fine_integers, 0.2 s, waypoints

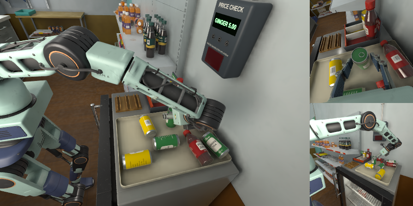R 642 -89 81, 0 72 -70, 100 0 0, 67. Base. Camera 421 -515 536, 22 74 -64, 97 -25 5
64159,-8927,8083,-17567,-17505,-7415,6688,0,0,0

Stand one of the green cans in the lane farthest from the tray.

64114,-8296,9283,-17496,-20694,-4712,6687,22,-7,1
